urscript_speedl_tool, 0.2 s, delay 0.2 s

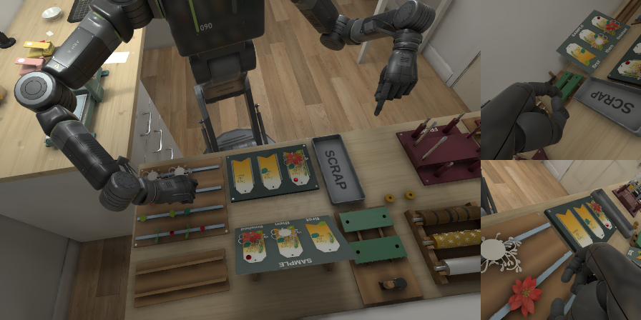R -237 700 290, 1 100 0, 87 0 49, 12, tips 17 28 106, 17 66 108, 6 43 74, -10 40 66, -21 39 59. L 357 585 515, -9 96 -26, 29 28 92, 0, tips 33 -78 94, 29 -110 122, 6 -40 64, -10 -38 59, -22 -38 55. Base. Camera 747, -8 86 50, 100 9 0

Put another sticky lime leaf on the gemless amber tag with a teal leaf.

speedl(in_tool([0.073, -0.190, -0.002, -0.07, 0.03, -1.21]), a=5) # right
rq_move(222) # right
set_thumb([0.000, 0.000, 0.000]) # right
set_index([0.000, 0.000, 0.000]) # right
set_middle([0.000, 0.000, 0.000]) # right
set_ring([0.000, 0.000, 0.000]) # right
set_little([0.000, 0.000, 0.000]) # right
speedl(in_tool([0.000, 0.000, 0.000, 0.00, 0.00, 0.00]), a=5) # left
rq_move(255) # left
set_thumb([0.000, 0.000, 0.000]) # left
set_index([0.000, 0.000, 0.000]) # left
set_middle([0.000, 0.000, 0.000]) # left
set_ring([0.000, 0.000, 0.000]) # left
set_little([0.000, 0.000, 0.000]) # left
set_base([0.000, 0.000, 0.00])
